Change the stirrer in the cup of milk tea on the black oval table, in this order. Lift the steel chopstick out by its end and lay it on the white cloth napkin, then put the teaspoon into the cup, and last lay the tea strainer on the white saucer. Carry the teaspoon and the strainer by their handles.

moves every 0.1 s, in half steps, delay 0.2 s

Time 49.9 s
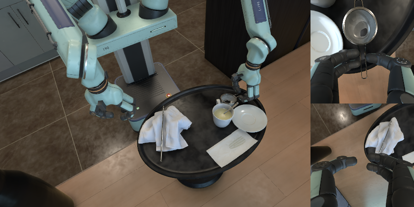C551 R444641351500600509600500501025t500475659i515523660m485523660e401544417 L575698406489599493464502593014t500520658i515483660m485484659e563573478

L500486500500500500500
L500494500
hold
hold
L500498500498500505500
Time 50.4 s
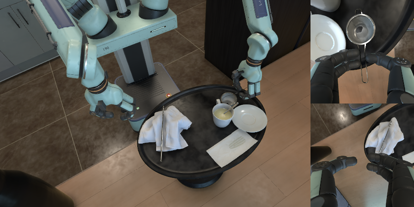C551 R444641351500600509600500501025t500475659i515523660m485523660e401544417 L574694406490599493464503593013t500520658i515484660m485484659e563572479

L500494500496500510500
L503492501494500516500
L501490502493500518500
L501490502493500518500t500497499i500502499m500503500
L500490500493500518500i500502500m500503500
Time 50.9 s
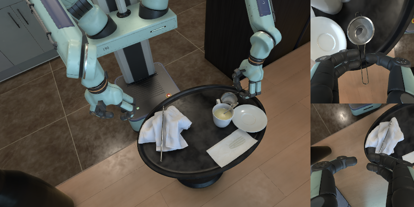C551 R444641351500600509600500501025t500475659i515523660m485523660e401544417 L574693406482598490464503593012t500519658i515485659m485484659e568574483

L500492500493500514500t500498500
L503496501495500509500t500499501i500501501m500501501
Lt500496501i500503501m500503501
Lt500496501i500504501m500504501
L500500500t500496501i500504501m500504501
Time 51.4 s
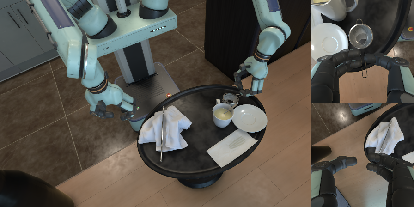C551 R444641351500600509600500501025t500475659i515523660m485523660e401544417 L574691406470594485463504593006t500516658i515487659m485487659e571577487

Lt500496500i500505500m500504500
Lt500496500i500503500m500503500
Lt500500499i500501500m500501500
L500500500502500495500t500502500i500498500m500499500
L500502500506498484500t500507500i500493500m500493500
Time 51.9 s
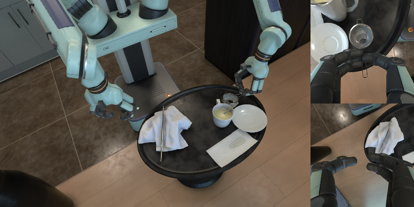C551 R444641351500600509600500501025t500475659i515523660m485523660e401544417 L574691406470594485463504593000t500510658i515493660m485493660e572578487

L497504499511496476500t500511501i500487500m500487500
L499508498516496467500t500511501i500487500m500487500
L500512500517496463500t500508500
L500518500516496465500m500495500
L500520500511496474500
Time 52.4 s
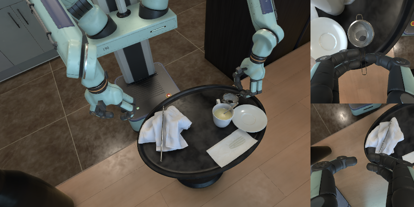C551 R444641351500600509600500501025t500475659i515523660m485523660e401544417 L575693406489599493462502592019t500522659i515481660m485481660e562570478

L500524500506498484500
L502524499503500492500
L502522499
L500518500
L498512501
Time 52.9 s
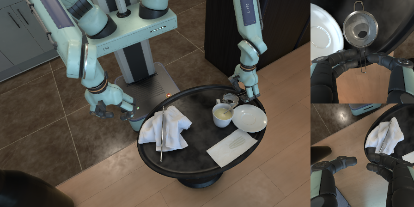C551 R444641351500600509600500501025t500475659i515523660m485523660e401544417 L576698406505600500460502592024t500524658i515478660m485477660e555571470

hold
L500502500
hold
hold
hold
